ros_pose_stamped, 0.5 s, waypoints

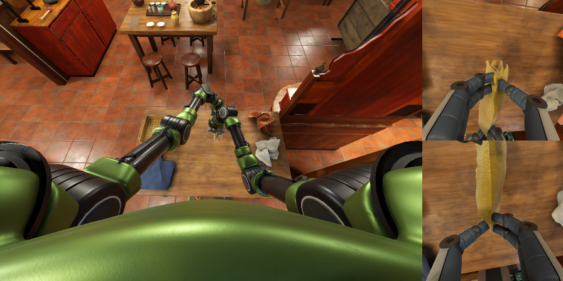R 524 -48 984, 3 -10 -99, -4 -99 10, 1, tips 0 -12 143, 12 6 145, -12 6 145. L 655 -53 984, -4 -9 -100, -4 -99 9, 2, tips 0 16 144, 12 -3 145, -12 -3 146. Base. Head 0 66. Camera 95 -12 1811, 41 1 -91, 0 -100 -1
right_pose: {position: {x: 0.5243, y: -0.0476, z: 0.9843}, orientation: {x: 0.998, y: -0.018, z: 0.016, w: 0.051}}
right_gripper: {position: 0.0010}
right_thumb: {thumb_x: 0.0000, thumb_y: -0.0120, thumb_z: 0.1426}
right_index: {index_x: 0.0115, index_y: 0.0060, index_z: 0.1453}
right_middle: {middle_x: -0.0115, middle_y: 0.0063, middle_z: 0.1455}
left_pose: {position: {x: 0.6546, y: -0.0525, z: 0.9845}, orientation: {x: 0.999, y: -0.019, z: -0.017, w: 0.047}}
left_gripper: {position: 0.0015}
left_thumb: {thumb_x: 0.0000, thumb_y: 0.0156, thumb_z: 0.1439}
left_index: {index_x: 0.0115, index_y: -0.0027, index_z: 0.1452}
left_middle: {middle_x: -0.0115, middle_y: -0.0033, middle_z: 0.1457}
base: {forward: 0.0000, left: 0.0000, turn_left: 0.000}
head: {pan: -0.001, tilt: 1.149}

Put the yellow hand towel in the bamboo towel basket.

right_pose: {position: {x: 0.5243, y: -0.0436, z: 0.9843}, orientation: {x: 0.998, y: -0.018, z: 0.017, w: 0.054}}
right_gripper: {position: 0.0000}
right_thumb: {thumb_x: 0.0000, thumb_y: 0.0150, thumb_z: 0.1267}
right_index: {index_x: 0.0115, index_y: -0.0179, index_z: 0.1319}
right_middle: {middle_x: -0.0115, middle_y: -0.0170, middle_z: 0.1320}
left_pose: {position: {x: 0.6546, y: -0.0465, z: 0.9845}, orientation: {x: 0.998, y: -0.017, z: -0.017, w: 0.049}}
left_gripper: {position: 0.0000}
left_thumb: {thumb_x: 0.0000, thumb_y: -0.0143, thumb_z: 0.1269}
left_index: {index_x: 0.0115, index_y: 0.0212, index_z: 0.1311}
left_middle: {middle_x: -0.0115, middle_y: 0.0214, middle_z: 0.1314}
base: {forward: -0.0002, left: 0.1289, turn_left: 0.004}
head: {pan: 0.002, tilt: 1.149}
